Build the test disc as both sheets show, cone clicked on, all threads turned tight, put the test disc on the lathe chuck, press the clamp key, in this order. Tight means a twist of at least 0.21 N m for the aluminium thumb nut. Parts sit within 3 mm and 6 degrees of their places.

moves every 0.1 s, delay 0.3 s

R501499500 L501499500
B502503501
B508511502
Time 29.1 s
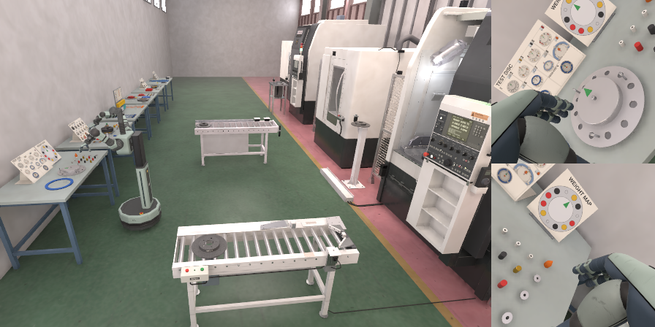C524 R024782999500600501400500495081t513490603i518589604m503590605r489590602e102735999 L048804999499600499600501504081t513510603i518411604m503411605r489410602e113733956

B516522505
B523533507
B529541509
B533547510
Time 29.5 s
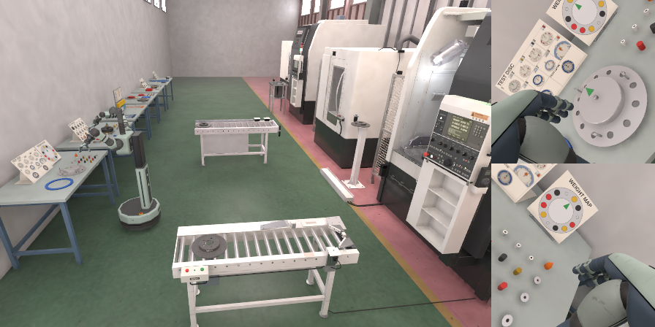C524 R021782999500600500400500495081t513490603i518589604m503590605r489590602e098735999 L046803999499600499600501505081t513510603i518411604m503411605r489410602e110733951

B535550511
R503499502 B535549511
B533546510
L503499502 B529541509
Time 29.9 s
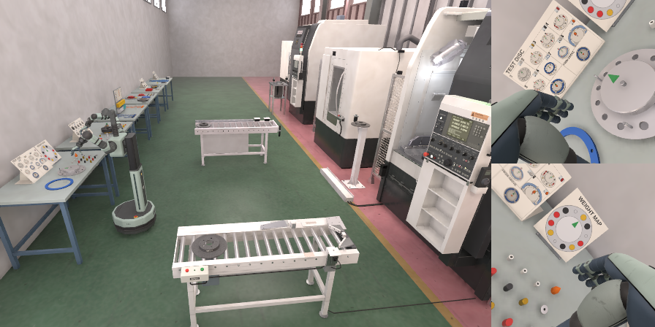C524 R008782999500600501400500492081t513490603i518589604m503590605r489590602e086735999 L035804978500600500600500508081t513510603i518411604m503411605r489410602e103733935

B523533507
B517524505
B509513503
hold
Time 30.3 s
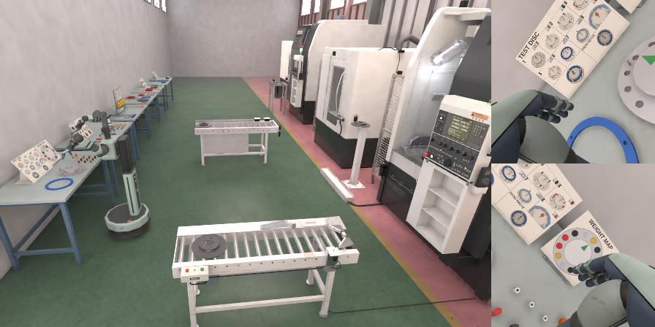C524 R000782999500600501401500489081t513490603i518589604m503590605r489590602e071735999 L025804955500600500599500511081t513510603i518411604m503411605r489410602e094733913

hold
hold
hold
hold
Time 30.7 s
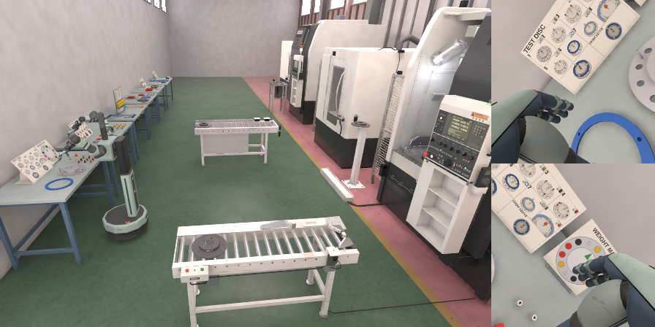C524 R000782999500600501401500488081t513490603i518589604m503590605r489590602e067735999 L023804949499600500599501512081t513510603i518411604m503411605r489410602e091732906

hold
hold
hold
hold
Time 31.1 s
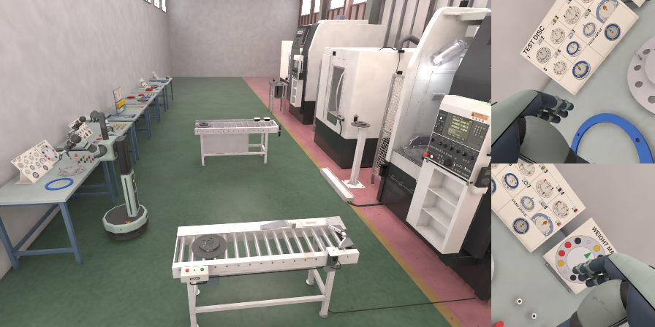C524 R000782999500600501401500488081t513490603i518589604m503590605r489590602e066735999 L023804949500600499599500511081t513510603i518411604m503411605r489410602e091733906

hold
hold
Ri501500500r500493501
Rm501500500r500468497
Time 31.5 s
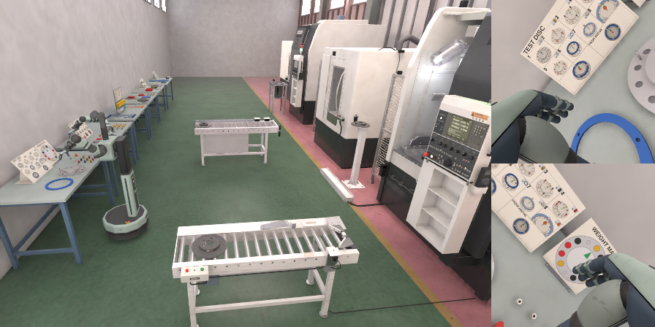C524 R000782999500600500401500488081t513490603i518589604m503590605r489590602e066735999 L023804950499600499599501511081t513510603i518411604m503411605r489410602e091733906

Ri502500500m502500500r501447476
Rr502453458
Rr502475461
Rr501494477
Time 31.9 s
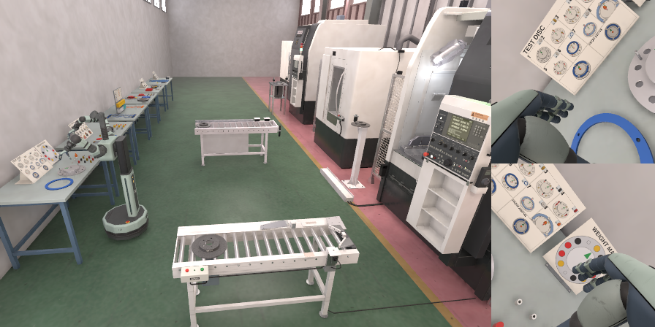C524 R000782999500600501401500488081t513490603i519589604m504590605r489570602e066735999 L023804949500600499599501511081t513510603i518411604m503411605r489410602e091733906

hold
Rr500500495
Rr500501496
Li501500500r500507501
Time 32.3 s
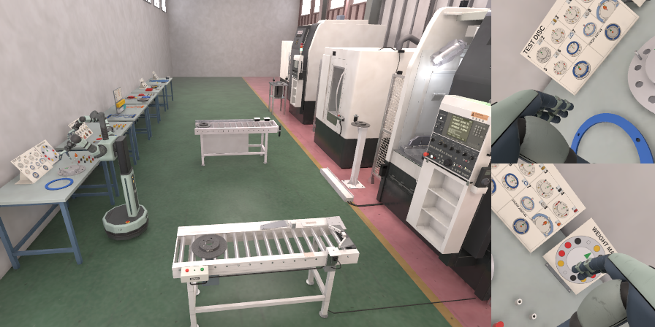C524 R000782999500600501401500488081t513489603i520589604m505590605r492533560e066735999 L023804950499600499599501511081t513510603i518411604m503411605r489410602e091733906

Lm501500500r500532497
Li502500500m502500500r501553476
Lr502548460
Lr502525458
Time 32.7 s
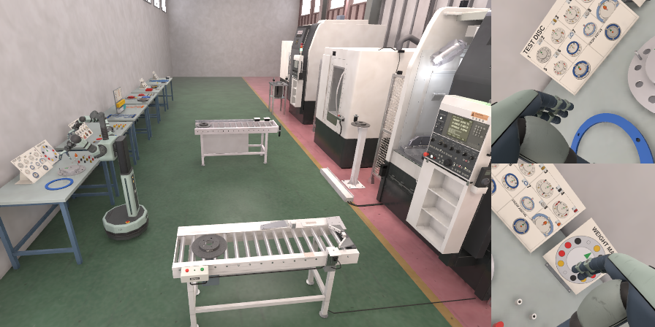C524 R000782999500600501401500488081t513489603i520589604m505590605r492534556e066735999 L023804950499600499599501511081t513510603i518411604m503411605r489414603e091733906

Lr501506474
hold
Lr500500496
R505505501500499500500t500503501i500494501m500497500 L500502495500505500500t500497501i500506501m500503500
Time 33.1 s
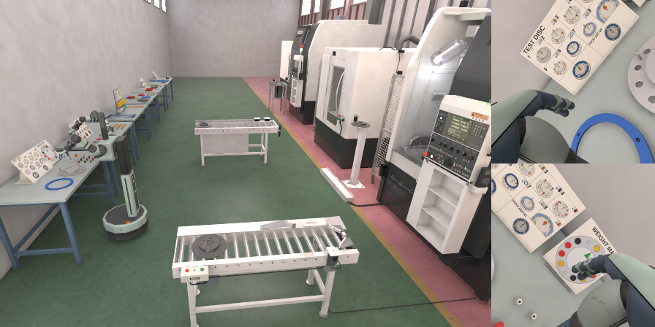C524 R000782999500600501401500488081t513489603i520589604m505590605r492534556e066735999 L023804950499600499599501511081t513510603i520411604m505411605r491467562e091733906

R512516504500497500500t500507501i500490501m500493500 L498508486500513500500t500493501i500510501m500507500
R519528507500495500500t500510501i500488501m500490500 L496514476500521500500t500490501i500512501m500510500
R524536509500494500500t500511500i500489500m500489500 L495518467500528500500t500489500i500511500m500511500
R529543511500493500500t500511500i500490500m500489500 L494522459501532500500t500489500i500510500m500511500
